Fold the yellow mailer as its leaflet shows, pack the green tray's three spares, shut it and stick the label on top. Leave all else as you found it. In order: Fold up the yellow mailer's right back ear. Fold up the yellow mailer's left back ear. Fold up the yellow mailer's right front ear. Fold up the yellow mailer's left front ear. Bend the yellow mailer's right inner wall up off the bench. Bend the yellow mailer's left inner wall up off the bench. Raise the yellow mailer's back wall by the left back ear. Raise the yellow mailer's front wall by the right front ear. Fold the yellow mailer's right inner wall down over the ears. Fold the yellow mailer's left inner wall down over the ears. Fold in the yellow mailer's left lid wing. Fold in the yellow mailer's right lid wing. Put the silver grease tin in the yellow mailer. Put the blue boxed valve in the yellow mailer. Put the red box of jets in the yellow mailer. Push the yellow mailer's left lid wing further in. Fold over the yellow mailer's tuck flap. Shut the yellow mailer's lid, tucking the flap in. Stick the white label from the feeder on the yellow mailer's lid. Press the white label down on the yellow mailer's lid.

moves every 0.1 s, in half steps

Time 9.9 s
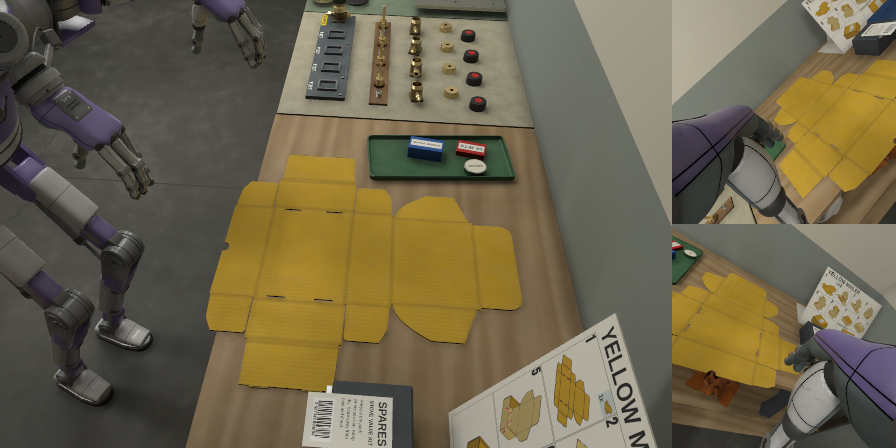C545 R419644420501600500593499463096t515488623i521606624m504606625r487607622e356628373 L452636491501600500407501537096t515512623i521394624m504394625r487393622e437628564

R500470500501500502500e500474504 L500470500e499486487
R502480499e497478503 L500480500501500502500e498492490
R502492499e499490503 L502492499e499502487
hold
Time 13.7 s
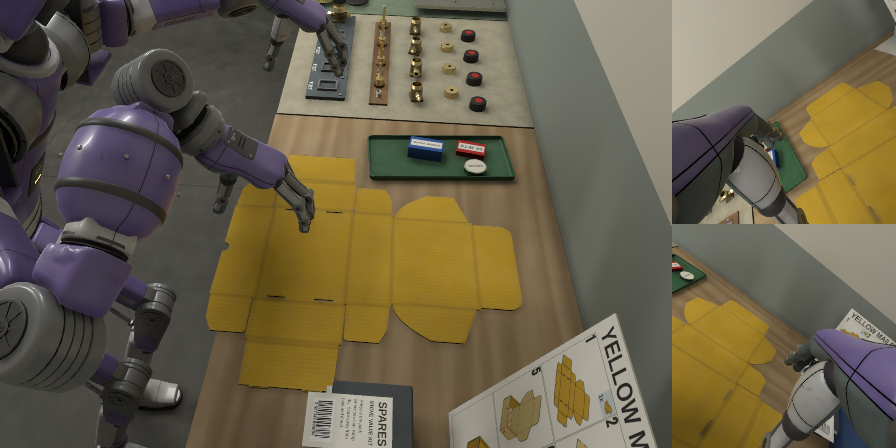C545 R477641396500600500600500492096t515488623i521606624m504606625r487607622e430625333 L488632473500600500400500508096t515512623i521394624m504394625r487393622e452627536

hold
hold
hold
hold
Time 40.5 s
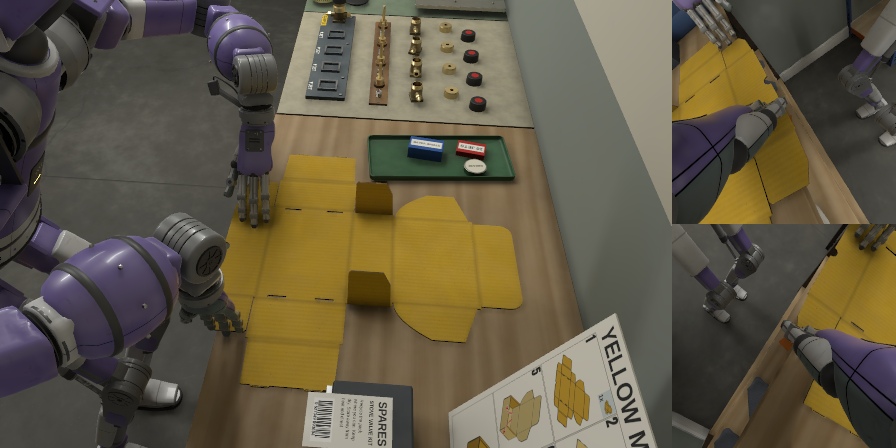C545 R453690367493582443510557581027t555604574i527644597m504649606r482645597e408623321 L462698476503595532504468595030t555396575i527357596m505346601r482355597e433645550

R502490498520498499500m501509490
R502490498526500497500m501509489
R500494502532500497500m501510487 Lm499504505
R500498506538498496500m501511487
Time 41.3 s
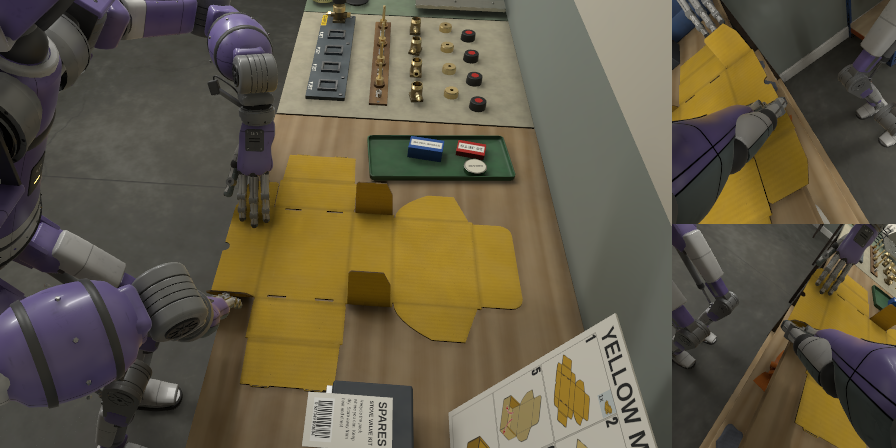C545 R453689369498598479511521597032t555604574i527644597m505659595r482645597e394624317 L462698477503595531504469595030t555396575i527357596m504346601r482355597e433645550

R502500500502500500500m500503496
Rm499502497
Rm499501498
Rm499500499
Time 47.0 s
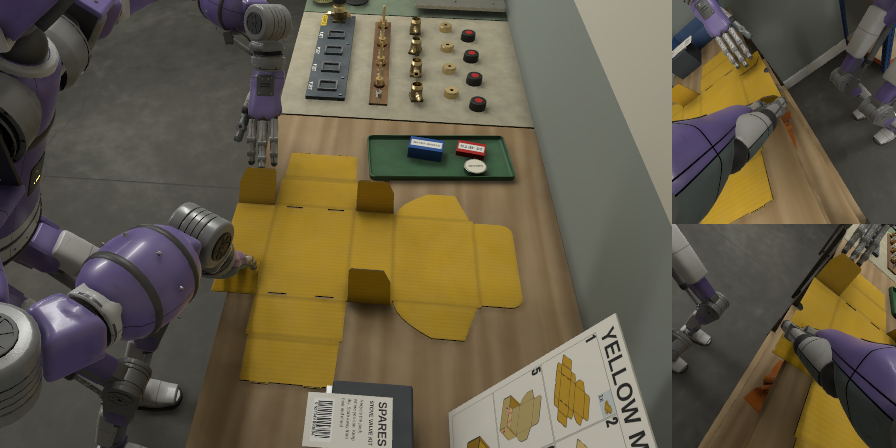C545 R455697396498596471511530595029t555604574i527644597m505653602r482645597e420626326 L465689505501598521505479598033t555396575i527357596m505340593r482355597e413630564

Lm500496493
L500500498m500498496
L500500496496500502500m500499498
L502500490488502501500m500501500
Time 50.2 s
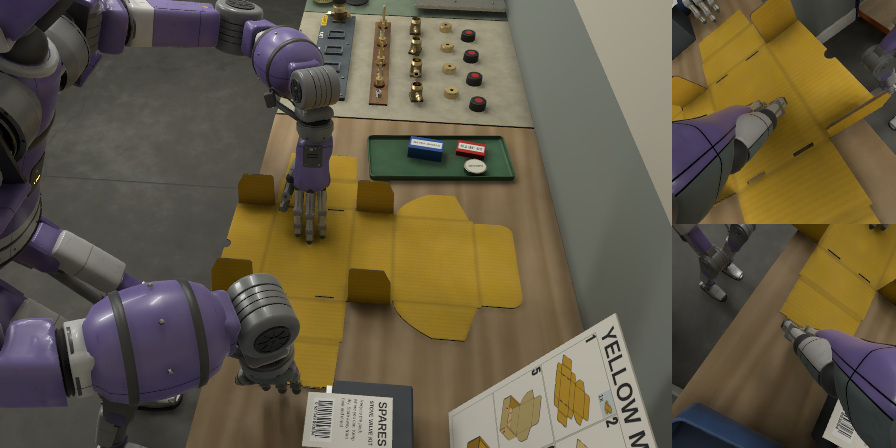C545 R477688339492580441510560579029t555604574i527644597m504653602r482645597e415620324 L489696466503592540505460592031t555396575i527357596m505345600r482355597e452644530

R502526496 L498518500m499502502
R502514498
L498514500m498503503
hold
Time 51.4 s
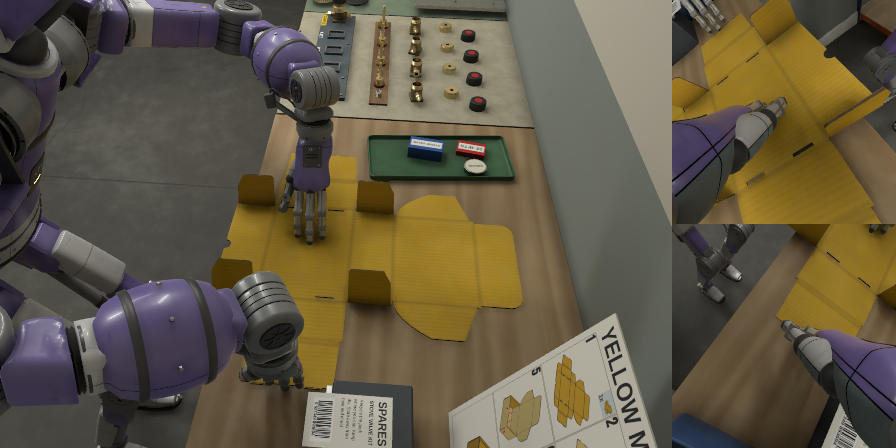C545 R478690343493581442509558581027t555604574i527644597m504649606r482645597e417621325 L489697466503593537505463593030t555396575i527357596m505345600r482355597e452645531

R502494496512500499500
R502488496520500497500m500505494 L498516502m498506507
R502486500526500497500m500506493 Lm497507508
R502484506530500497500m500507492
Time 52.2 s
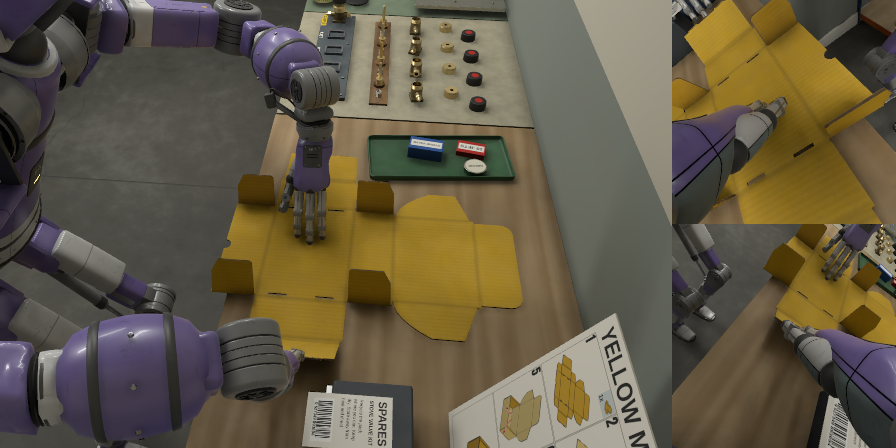C545 R478686346497597475512525596029t555604574i526644597m504652604r482645597e410622322 L489697466503593537505463593030t555396575i527357596m505346601r482355597e451645531

R504498536528498495500m500513484
R504478540520500499500m500507490
R506452550514500499500m500503495 Lm497507508
R507442566510500498500m500503496 Lm497507507
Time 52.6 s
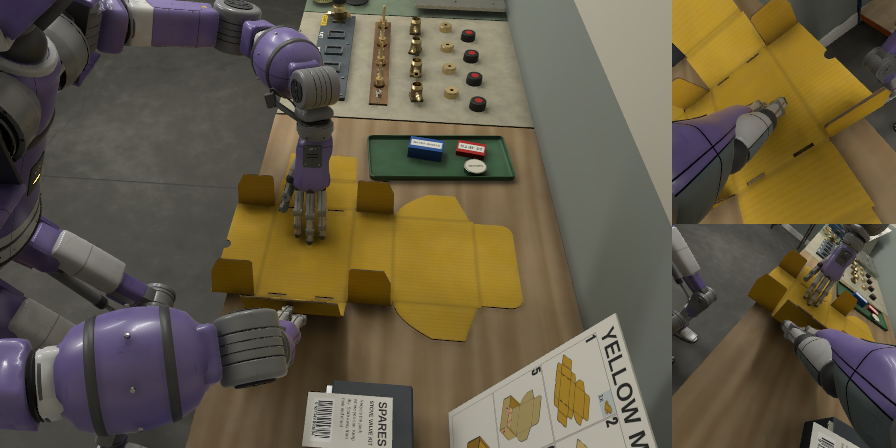C545 R479680356499599488512512599032t555604574i527644597m504659594r482645597e410622322 L489697466503593536505463593030t555396575i527357596m505346601r482355597e451645531

R509448572506500500500m501501499
R510458581m501499501e528482511
R508470580m501500500 Lm497508508
R507482574504500500500m500499501 Lm497509509
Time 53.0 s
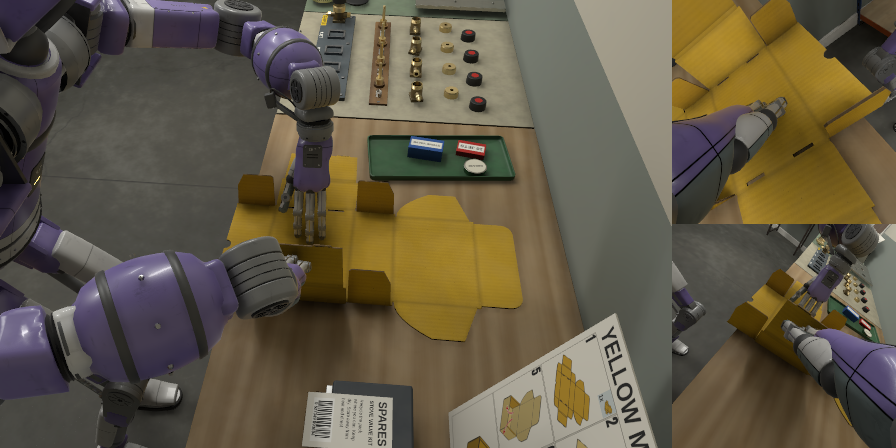C545 R480672371499599489512511599032t555604574i527644597m504658596r482645597e415619324 L489697466503593536505463593030t555396575i527357596m504346600r482355597e451645531

R507494568m500499501
R506502550m500497503
R506502536502500500500 Lm497509510
R505490516m500496505 Lm497510510
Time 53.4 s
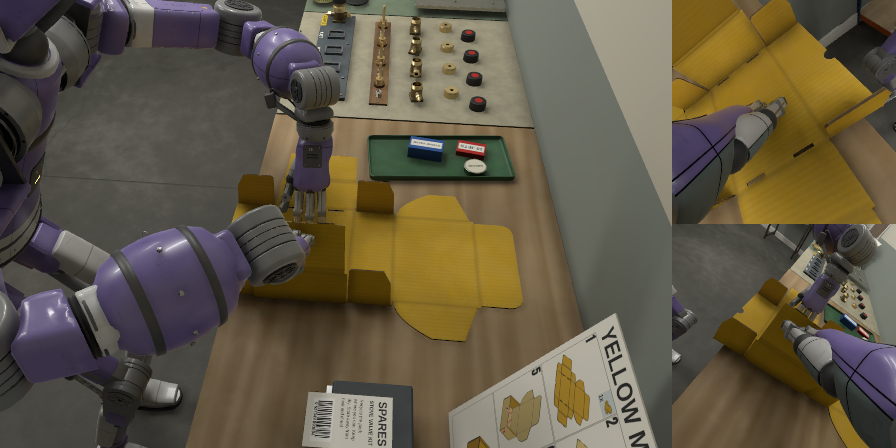C545 R481671384499600492512509599030t555604574i527644597m505655599r482645597e419619326 L489697466503593537505463593030t555396575i527357596m504346601r482355597e452645531

R502474500m500496505
R501460486m500496504e490480496 Lm497509510
R501454476m500498502 Lm497510510
R501460476m500499501
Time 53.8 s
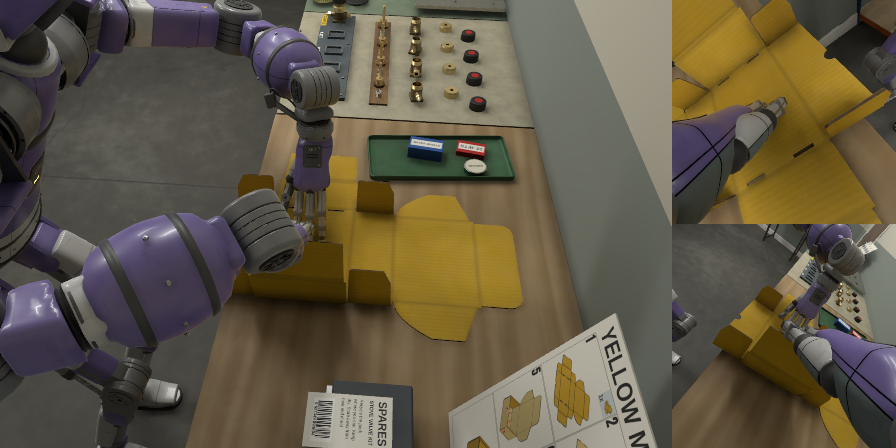C545 R481662381499600492512508599028t555604574i527644597m505651604r482645597e418616326 L489697466503593536505463593030t555396575i527357596m504346601r482355597e451645531

R501470480m500501500
R501484488m500502499
Rm500502498
hold
R502500500 Lm497510510
hold
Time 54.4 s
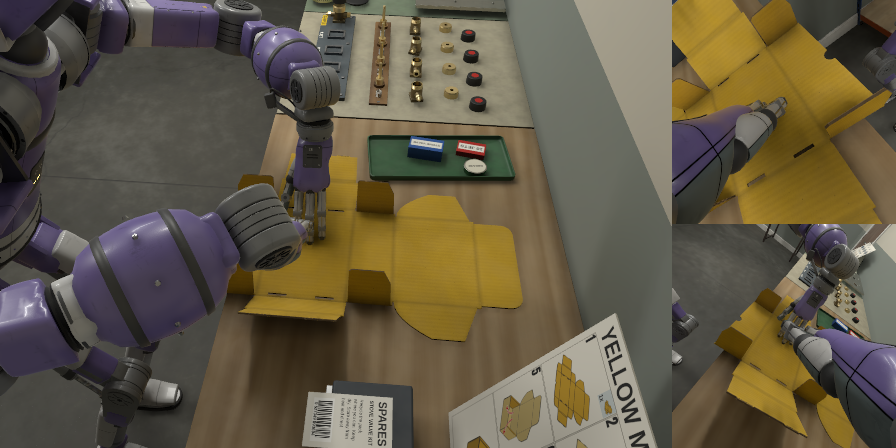C545 R481659379499600492512508599029t555604574i527644597m505653602r482645597e417615325 L489697466503593536505464593030t555396575i527357596m504347602r482355597e451645531

Rt511492504i499495505m500498502r500500501
Rt523467520i497489512m499487511r501495506
Rt515437539i495474522m499474519r503487513
Rt482414546i496472520m499465518r504472520 Lm498510511
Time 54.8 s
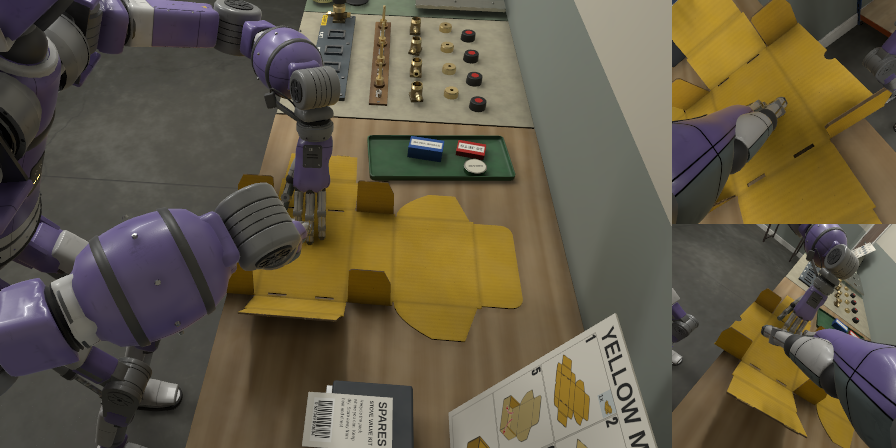C545 R481659379499600492512508599045t576578591i524633608m504641612r483640603e417615325 L489697466503593536505464593030t555396575i527357596m504347602r482355597e451645531

Rt442412533m500469512r504468519
Rt444439514i499485507m500478506
Rt468468500i499492504r502487505 Lm497509510
Rt488488497m500495501 Lm497508509
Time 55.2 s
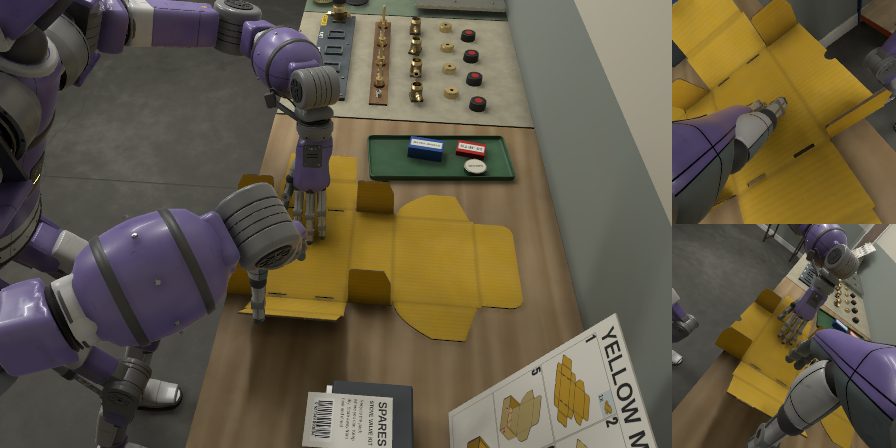C545 R481659379499600492512508599096t521492624i522608623m504608625r487608622e417615325 L489697466503593536505464593030t555396575i527357596m504346602r482355597e451645531

Rt494496498 Lm497509509
R504502504t494505501i500492502m500496500r500497500 L498514504
R507506522500504500500t497512501i500487501m500491500r500492500 L498496506m497510510
R510510549502510500500t499516501i500485501m500488500r500489500 L500472510516498503500m498508509
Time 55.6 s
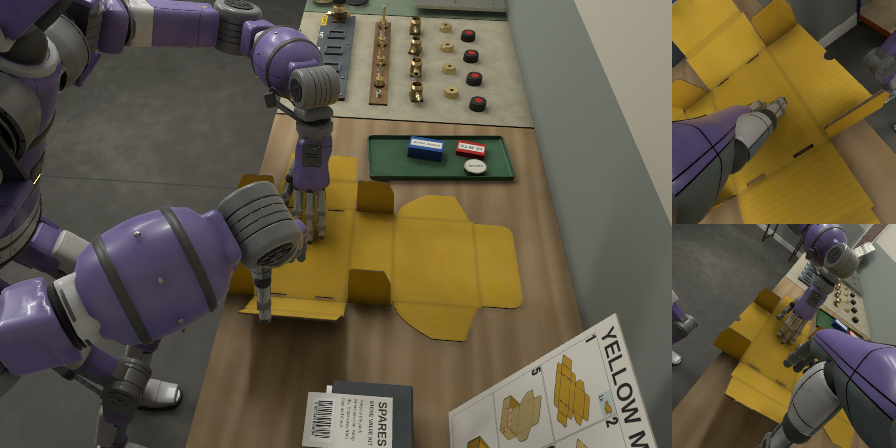C545 R481660380499600492513508599093t515493624i521599626m504603625r488603622e418615326 L489696466503593537506463593029t555396575i527357596m503348603r482355597e452645531

R513516577504514498500t500513500i500489500m500488500r500489500 L501446526518498501500m499508508
R516518595504518498500t500511500i500489500m500488500r500489500e539496524 L502436544516498499500m501502501
R515518601504520498500t500512500i500488500m500488500r500489500e545490530 L503452570514498499500m502494493
R515518605504520498500t500513500i500489500m500488500r500489500e548492536 L506476592512500501500m502492491
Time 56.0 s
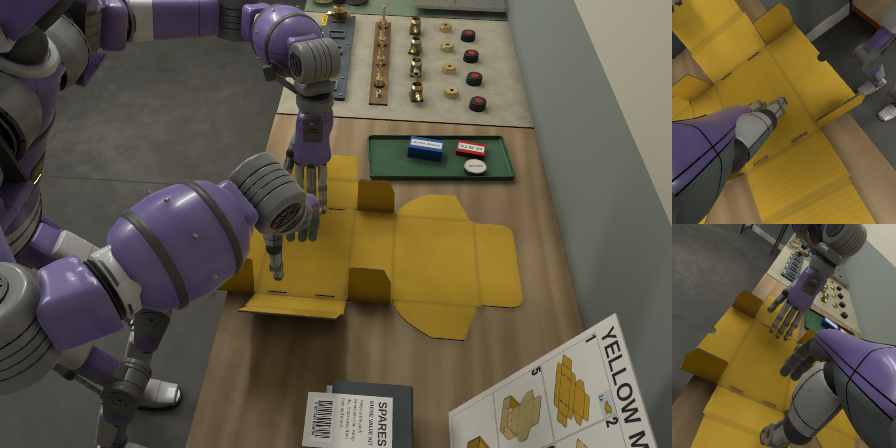C545 R485663399498600494525506597061t515510625i521584626m504588625r488589622e426614331 L489684476503588547504453588026t555396575i527357596m503354610r482355597e451638535

R515520603504518498500t500511500i500488500m500488500r500489500e550494540 L509490603510500500500m502493492
R517524601506518498500t500510500i500488500m500488500r500488500e552494546 L511490609510500500500
R514536593504518498500t500508500i500495500m500488500r500488500 L509492609510500500500
R510552583504514498500t500502500i500496500m500495500r500493500 L509492609510500500500
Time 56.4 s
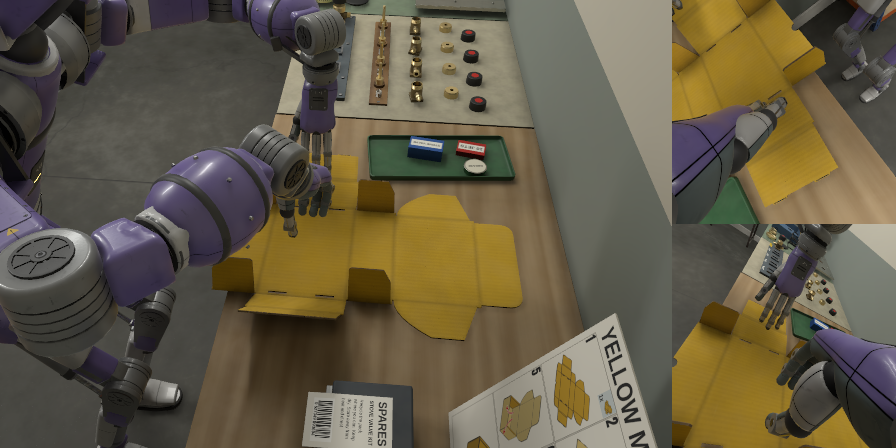C545 R488669421498600497538503592034t515522625i521570626m504573625r488575622e437613340 L491682499503585553504447585029t555396575i527357596m505347602r482355597e443634545

R503570560502508498500t500503500i500498500m500495500r500494500 L509492609510500500500
R500582538502504498500t500505499i500494499m500499500 L511492609510500498500
R499586524t500501500i500499500m500498500e517536519 L509500601510500498500
R497584518t500501500e515534519 L508512588508500500500
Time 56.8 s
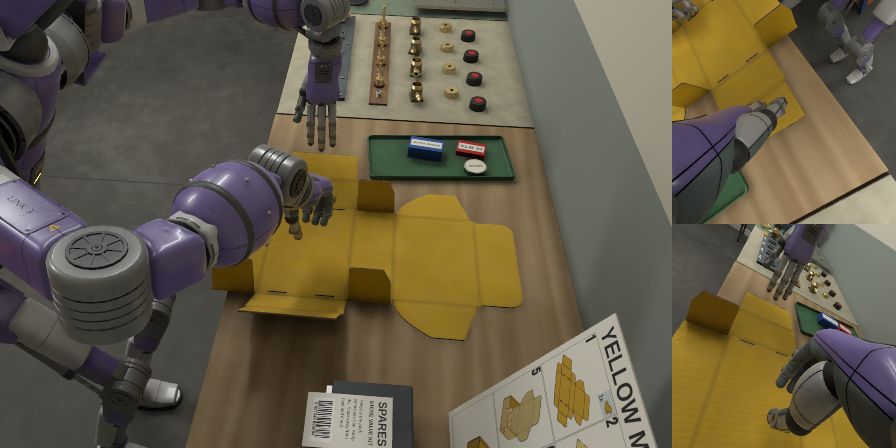C545 R488685431499600499542502591026t515527624i521566625m504569625r488569622e443620347 L493681522503581558504442581029t555396575i527357596m505347602r482355597e435632553

R500570510t500499500 L505532558504500500500
R500558504 L503550530
R500542500 L501546514
R500526498 L500530506502500500500
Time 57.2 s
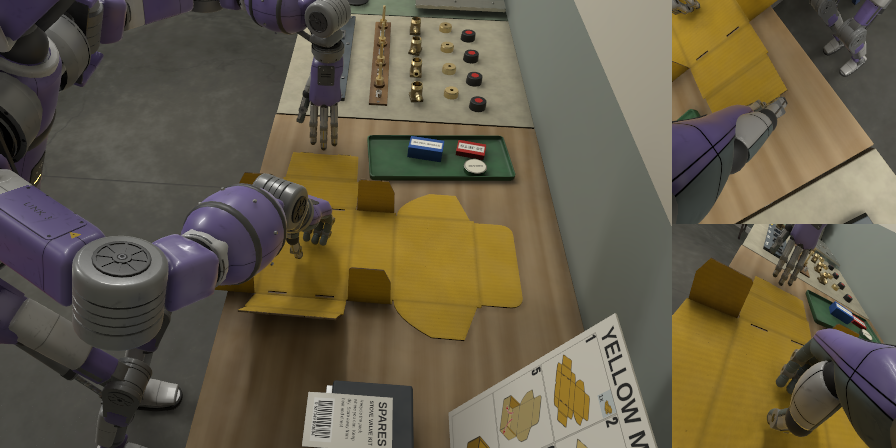C545 R488698433499600499542502591028t515526624i521568626m504569625r488569622e445627349 L494689531503580560504440580029t555396575i527357596m505347602r482355597e432634554

R500516500 L500514500
R500516500 Lm500501502
R500518500
R498524498 L500506498502500500500
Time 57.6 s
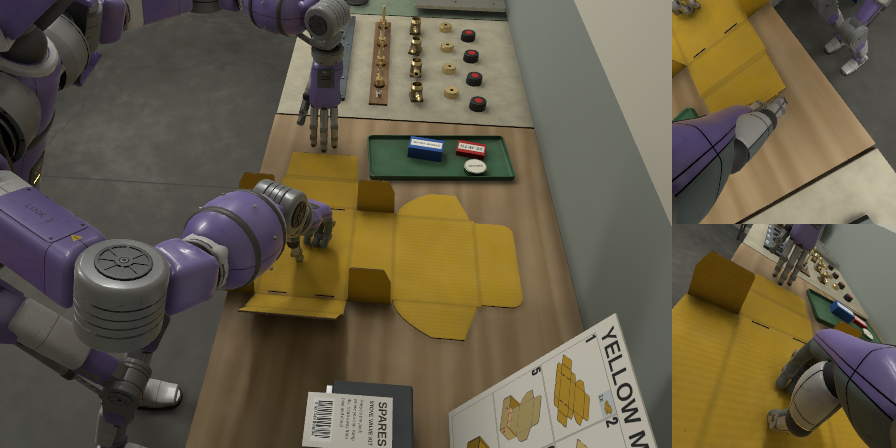C545 R488700433500600500542500591027t515525624i521566625m504568625r488569622e445628350 L494690532503580559504441580029t555396575i527357596m505347603r482355597e432634554

Lm499499499
R498524496i500503501
Ri500504501
Rt500501501
Ri500505501m500502501 Lm499498498
L504504490
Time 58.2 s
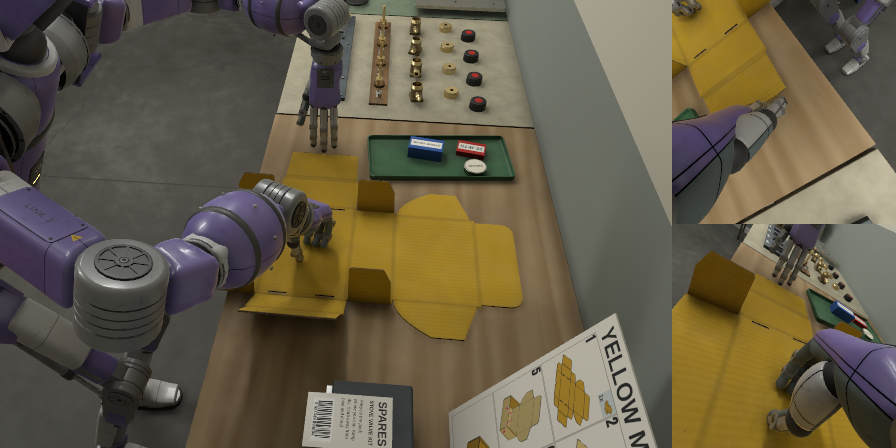C545 R488700433500600499542501591027t515525624i521566625m504568625r488569622e445628350 L494690532503581559504441581029t555396575i527357596m504347603r482355597e432634554

Ri500505501 L507502480e512496493
Ri500506501 L505500478504502500500m500498498
L503502484m500499499
L503504486m500499498
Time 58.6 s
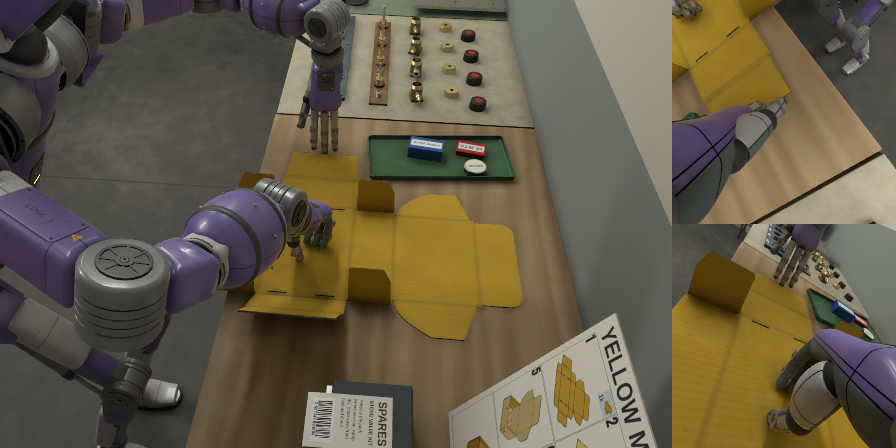C545 R488700433500600499542501591027t515525625i521567625m504568625r488569622e445628350 L494690529504580560504440580029t555396575i527357596m504349605r482355597e434634554

Ri500506501 L502504490500500502500m500498498
Rm500502501 L502500496494500504500m499496495
Ri500507502 L502494504486500503500m499496495
L502488504480500501500m500494492
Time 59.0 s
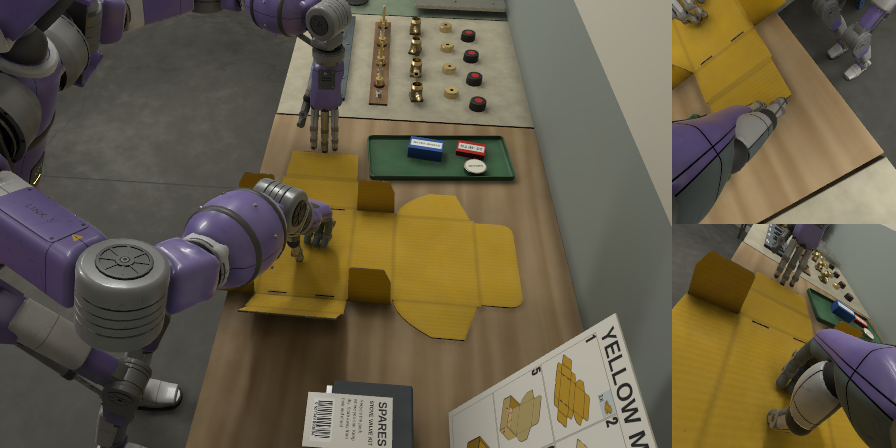C545 R488700433500600499542501591027t515525625i521567625m504568625r488569622e445628350 L494689528503583555505445583027t555396575i527357596m504351608r482355597e433634554

L502486500474500501500m500493491
Ri501507501 L502486494472500501500m501492489
Ri501508501 L503486488470502503500m501491488
Rt500501499m500502500 L501490480470502503500m501489486
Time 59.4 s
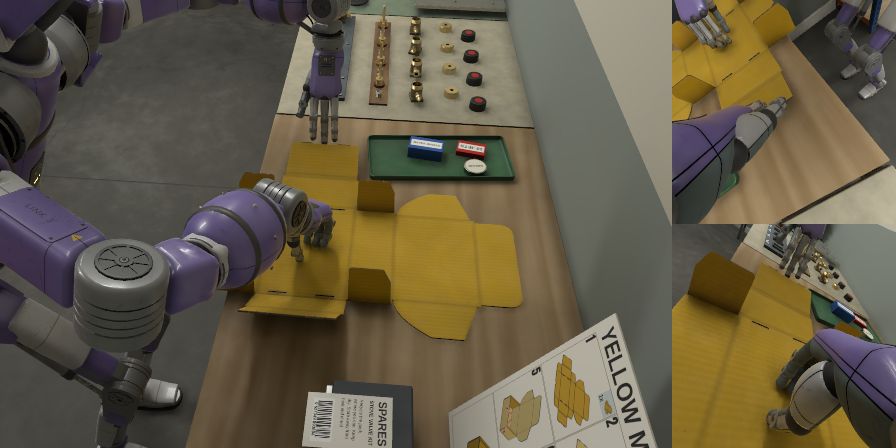C545 R488700433500600499542501591028t515525625i521568625m504568625r488569622e445628350 L494687528502592539505461592026t555396575i527357596m504354611r482355597e430633556

L499496474470500503500m501488484
L499500470470500503500m501489485
Rt499501500 L500500466472502503500i500500501m500490485
Ri500505501 L498480458480502501500i500501502m500491485
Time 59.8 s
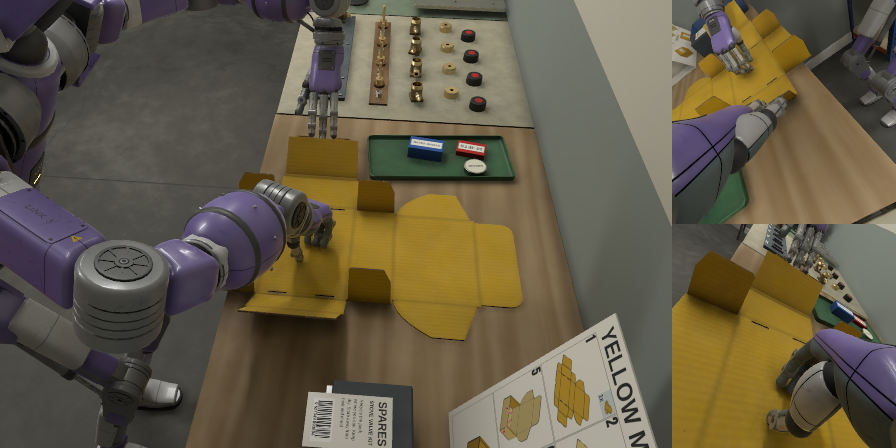C545 R488700433500600500542500591029t515525624i521568625m504569625r488569622e445628349 L494686522501598518505482598030t555396575i527354593m505349605r482355597e429634556

Rt500505499i500499500m500499500 L496456446488502501500i500503505m500491485
Rt500510498i499496499m500498499 L495444432492500500500i500505506m500491484
Rt501512497i499494499m500497499 L496448424494500500500m500494488e518486491
Rt501513497 L496458422i500501500m500497493
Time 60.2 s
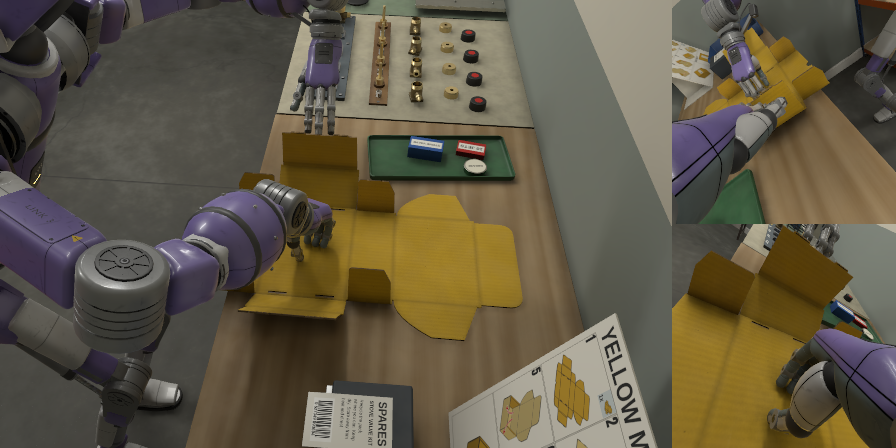C545 R488700433500600500542500591023t515529623i521567624m504567624r488569622e445628350 L492676508501599511506489599032t555396575i527357598m505341591r482355597e431633556

Rm500498500 L494470420i500499499m500498497
Rt499491502i501504501m500502501 L494484422498500502500m500499500
Rt499489503i501505502 L495494430496500502500m500500503
Ri501505502m500503502 L496500448m500501504
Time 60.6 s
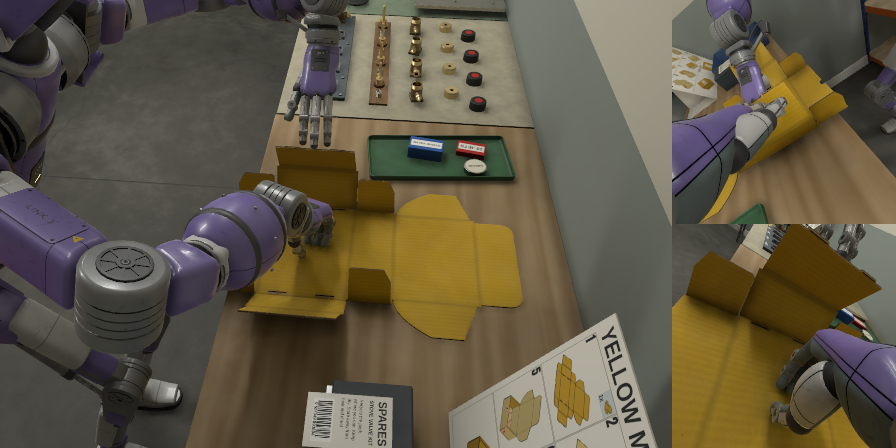C545 R488700434500600501542499591018t516533622i521565624m504566624r488569622e445629350 L491671494500600510506490599034t555396575i527356597m505339589r482355597e436633552

Rt499492502i500505502 L498500462m499502504
Rt499491502i500506502m499503501 L501490482
Rt499490502m499503501 L502476496m500501502
Rt499490502 L504460510m500501503
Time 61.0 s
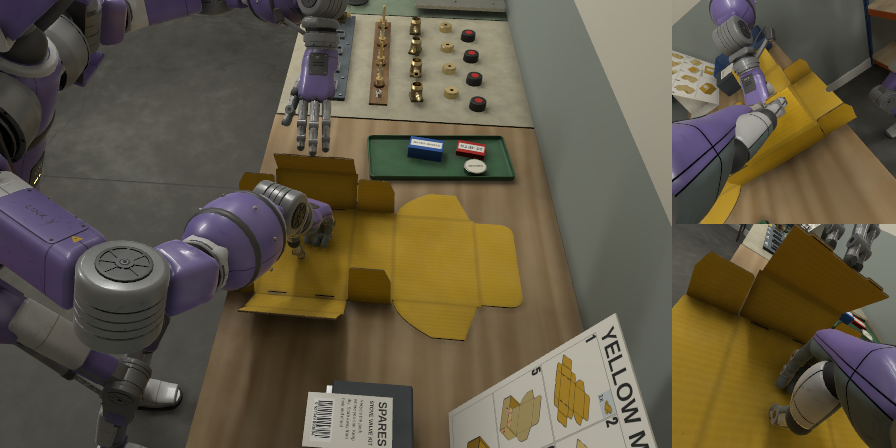C545 R488700433500600501542499591022t516530623i521566625m504567625r488569622e445629349 L490669487500600509506491599032t555396575i527356597m504342594r482355597e439633550

Rt499489502i500507502m500503501 L503452520m500502503
Rt499489502 L503458524m500504506e496476508
Rt499489502i500507502 L505470520m500504506
Rt499489502i500508502m500502501 L504484510m500503505
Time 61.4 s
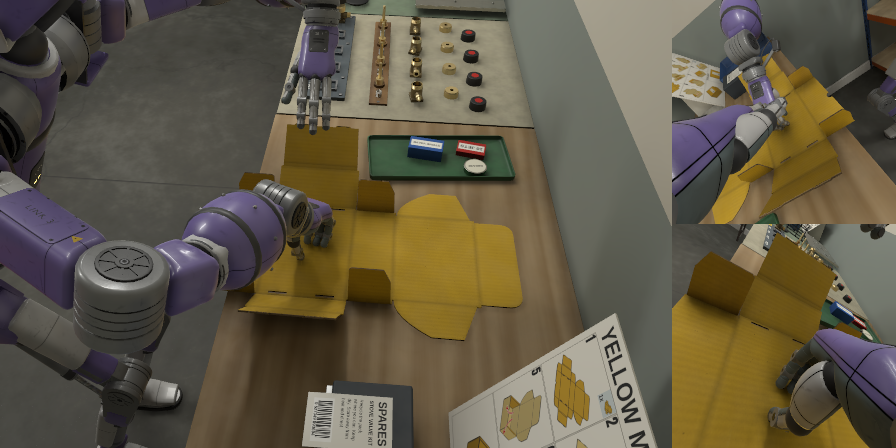C545 R488700433500600500542500591026t515527624i521566625m504569625r488569622e445629349 L491660491500600509506491599031t555396575i527357597m504345599r482355597e438629551

Rt499489502
Ri501509502
hold
Rm500501501 L504502500
Ri500510501
Lt504501501i500502502
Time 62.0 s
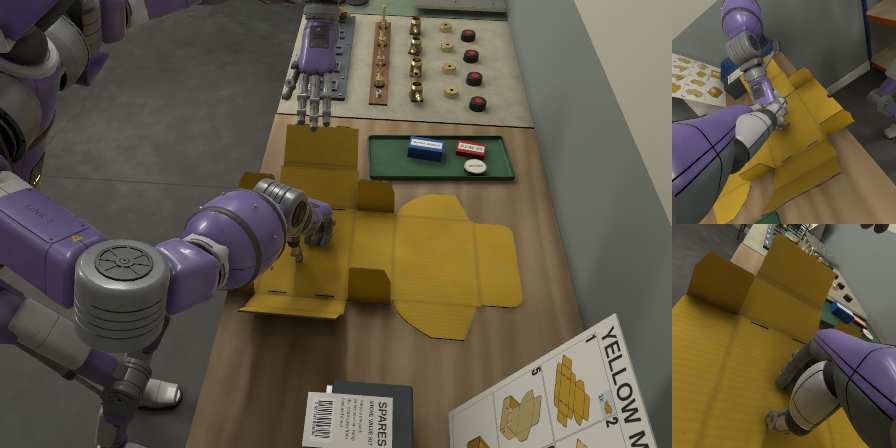C545 R488699433500600500542500591030t516523625i521567626m504569626r488569622e445628350 L491659492500600509506491599030t555396575i527357597m504346602r482355597e438629551

Lt519518511i498510510m500505505r501502503
Rt498495500 Lt521547530i497518517m500521516r502509509
Rt498497500m501500500 Lt500576544i495532523m500537521r504522518
Rt497499500 Lt458592541i496525517m500538517r504531520
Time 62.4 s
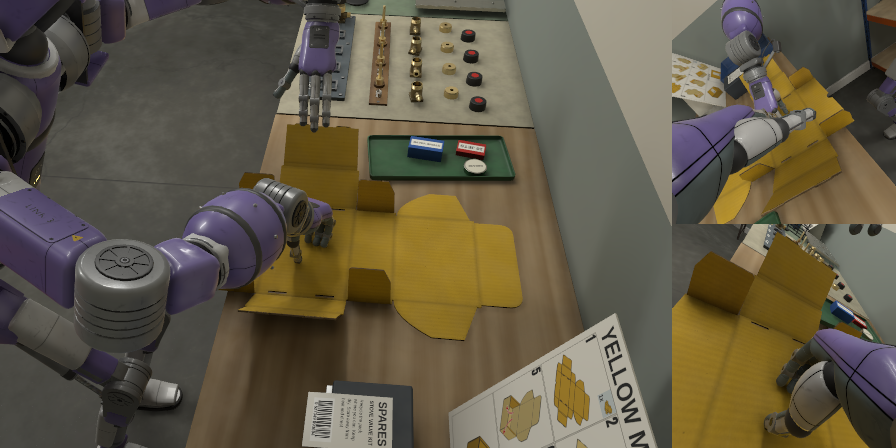C545 R488699433500600500542500591035t516520625i521570626m504569626r488569622e445628350 L491659492500600509506491599051t576436601i524374613m504366617r484364606e438629551

Rt497500500i500506501 Lt446574523r503522513
Rt497501500m500499500 Lt453544506i499509504m500513502r502516507
Rt497502500 Lt477520497r501509503
Rt497503500i500505501m499499500 Lt489508497m500503500
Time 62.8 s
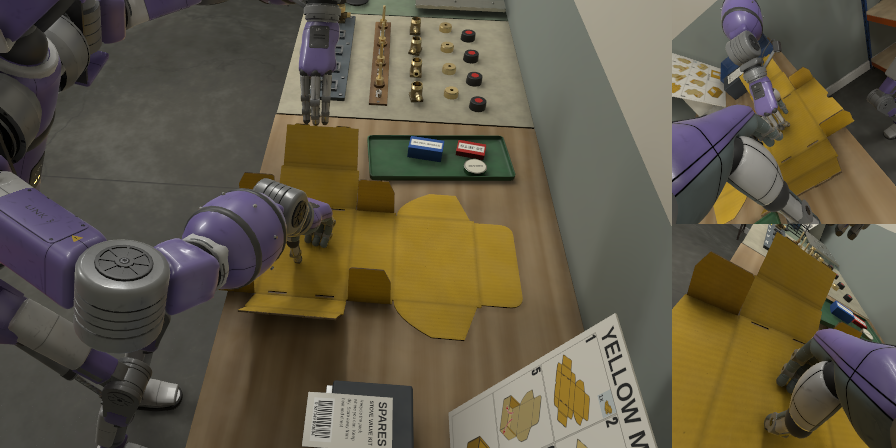C545 R488700433500600500542500591034t516520625i521570626m505569626r488569622e445628350 L491659492500600509506491599096t520508624i521393624m504392625r487390621e438629551

R498528494t497504499 L512506491498500500500t495495500i500506501m500507500r500509501
R498532494t497505499 L527512475496500502500t497487501i500511501m500512500r500512500
R498536494t497506499i501504500 L546522456492498504500t499484501i500512501m500513500r500512500
R498538494t497507499e502508504 L565528439488496503500t500487500i500513500m500513500r500512500
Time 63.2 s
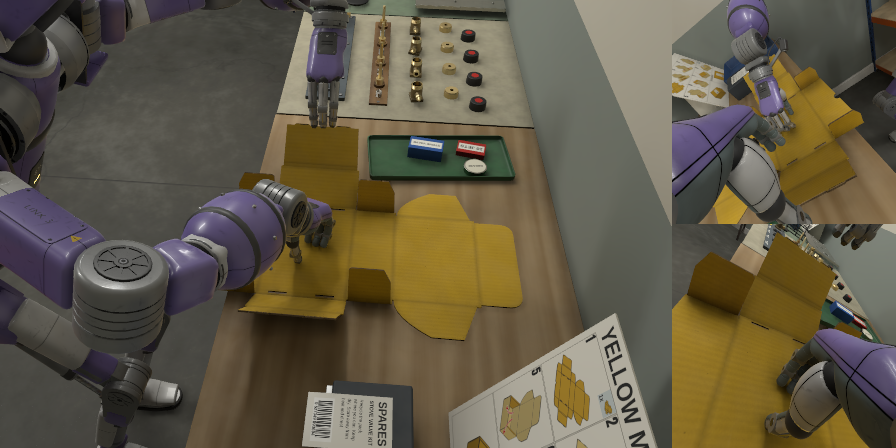C545 R488700433500600500542500591034t515520625i521570626m504568626r488569622e445628350 L496661486499600506505494600080t515499625i521404625m504404625r488403621e443630547

R498540494t497508499i501503501 L575532429486496503500t500489500i500512500m500512500r500513500
Rt497509499 L577534427486498503500t500487500i500512500m500512500r500512500
R498540494t497510499i501502501 L575538429486498503500t500485500i500512500m500512500r500512500
Rt497511499 L573538433488496503500t500488500i500512500m500512500r500512500
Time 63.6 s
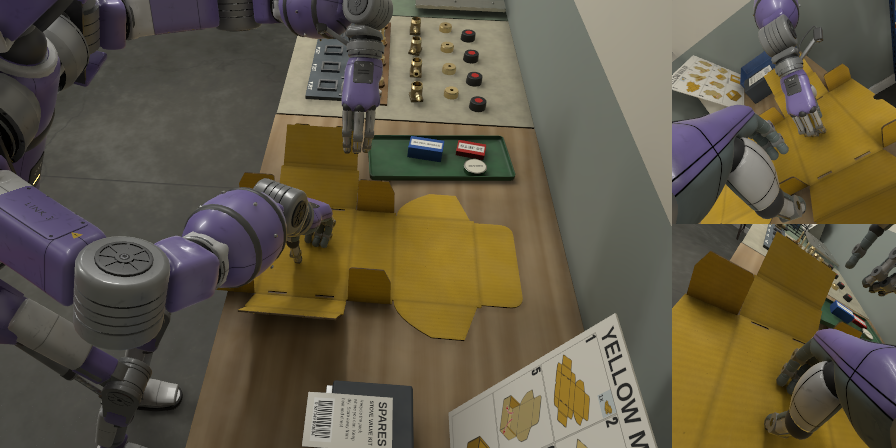C545 R488700433500600500542500591034t516520625i521570625m504568625r488569622e445627350 L511668471496600495503505600051t515484625i521419625m504418625r488418621e454635531

Rt497512499i500502501 L563546447490496504500t500491500i500512500m500512500r500512500
Rt496513498i500501501 L545558470t500492500i500512500m500512500r500512500
Rt496514498 L529566487t500499500i500502500m500501500r500506500
Ri500500501 L514566493t501487497i500507498m500503499r500505500e501520484
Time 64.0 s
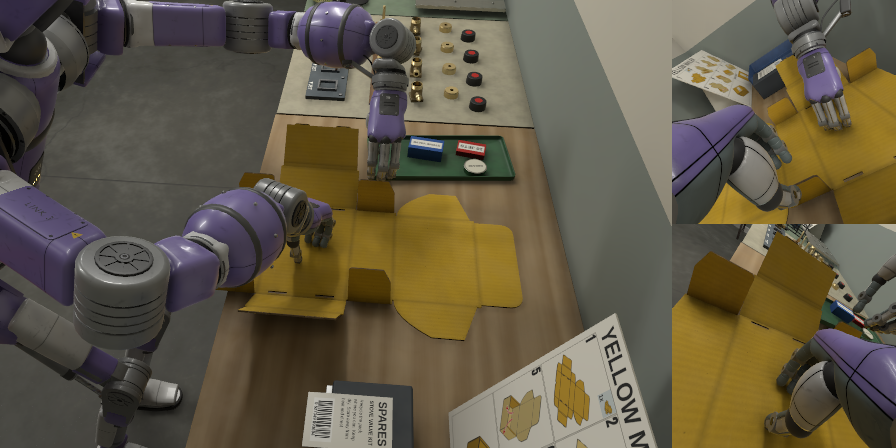C545 R488700433500600499542501591034t515521625i521570626m504568625r488569622e445627350 L520679463494599490501510600027t515474625i521432625m504431625r488432622e460639518

Rt496515497 L506556496t500498500i500502500m500503500e496518496
Rt496516497m501501500 L502548498t500493498i500506499m500504499e496518498
Rt497516497 L502538498t501485495i500510498m500506499
Ri501501501m500501500 Lt500502500i500499500m500499500
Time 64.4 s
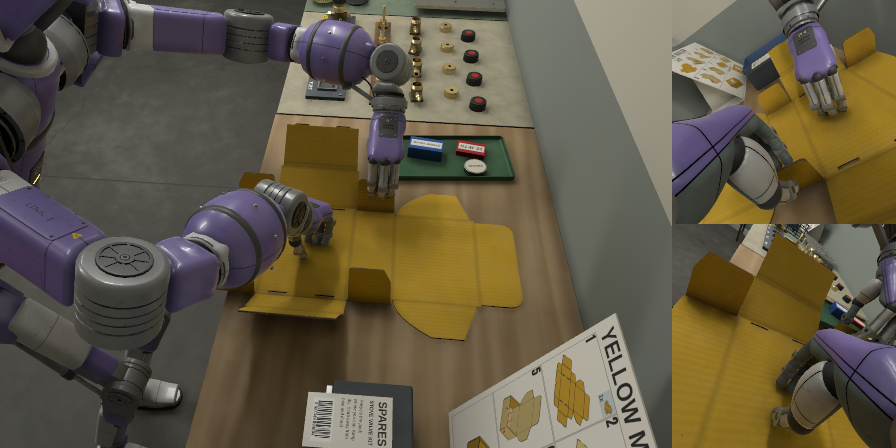C545 R489700434500600501542499591021t512532623i521567625m504568625r488569622e445628350 L520689462495599491501510600015t516466622i521438624m504434624r488434622e459643517

Rt501505499 Lt500496499i500502500m500501500
Rt501501499i500503501 Lt499511503i500494502m500499501
Rt502495501
Rt502490502i500504501
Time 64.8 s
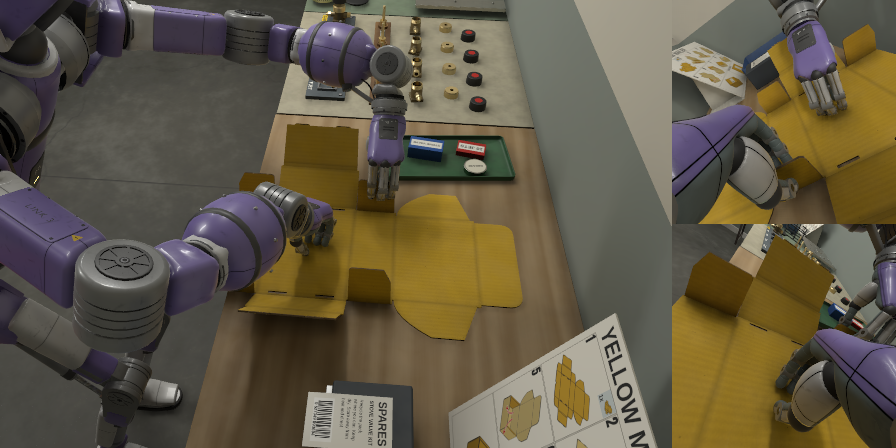C545 R489700434501600502542497591016t513536622i521566625m504568625r488569622e445628350 L520690462495599491501510600019t515469623i521436625m504434625r488434622e459643517

Rt503489503m500502501 Lt500503501
Rt503487503i500505502 L504504498
Rt503485503
Rt503484503i500506502 L504504498
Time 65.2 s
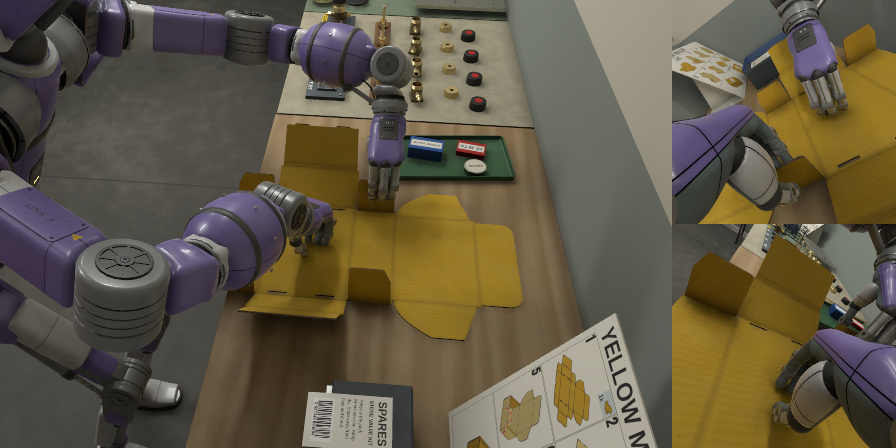C545 R489700434501600502542498591018t514534622i521566625m504568625r488569622e445628350 L520690462495599491501510600022t515472624i521435625m504434625r488434622e459643517

Rt503483503
Rt503483503m500503501
Rt503483503i499507502 Lt500497500i500503500m500502500r500503500
Rt504483503 Lt500495500i500505500m500504500r500505500
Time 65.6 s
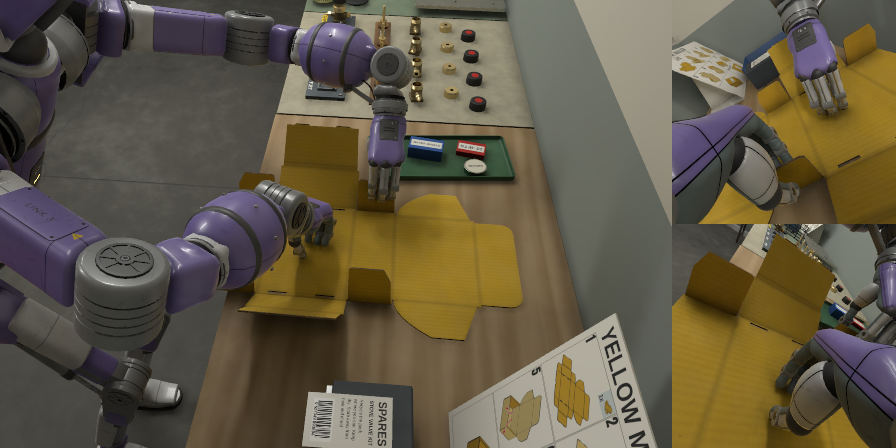C545 R489700434501600501542498591023t514529623i521567625m504568625r488569622e445628350 L520690462495599491501510600022t515472624i521435625m504434625r488434622e459643517

Rt504483502m500502501 Li500506500m500504500
Lt500496500i500506500m500504500r500505500
Rt504485502i500507502m500501501 Lt500496500i500506500m500504500r500505500
Lt500496500i500506500m500504500r500505500
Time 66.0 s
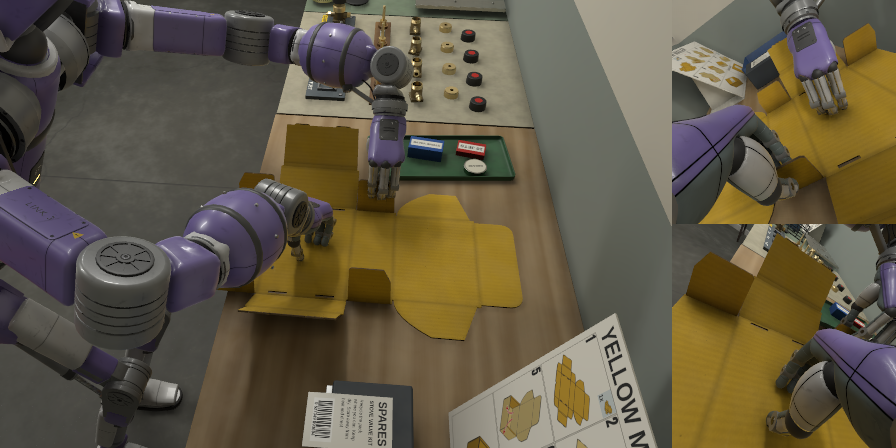C545 R489700434501600501542499591031t515522624i521567626m504569626r488569622e445628350 L520690462495599491501510600010t515466624i521442626m504440625r488441622e459643517

Rt503489502m500500501 Lt500496500i500506500m500505500r500505500
Rt503492501i499508501 Lt500496500i500506500m500505500r500505500
Rt503494501 Lt500496500m500505500r500505500
Rt502496501 Lt500501500m500505500r500501500
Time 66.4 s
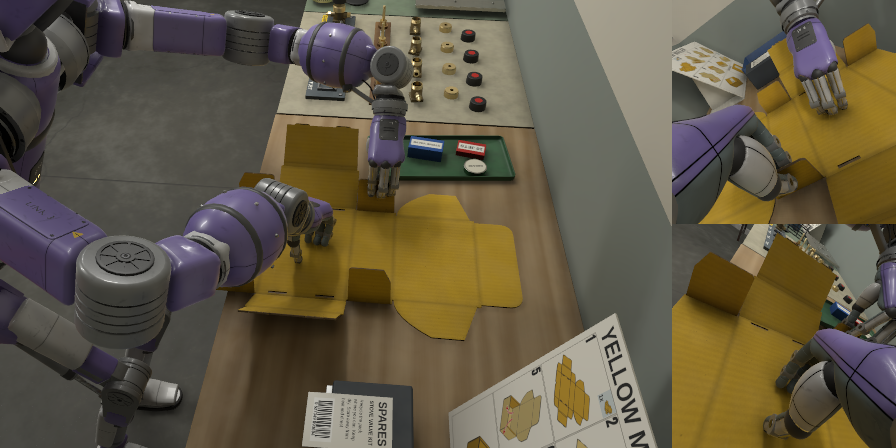C545 R489699434500600500542500591036t516518625i521568626m504570626r488569622e446627350 L520690462495599491501510600002t515463625i521448626m504445625r488446622e459643517

Rt502499501m500499500 Lt500498499i500503499m499500500r500501499
Rt502500501 Lt501491497i499505498m500500499r500502499
Rt501501500i500507500 Lt501485495i499507497m500500498
Rt501503500m500498499 Lt502483494i499509496m500503498
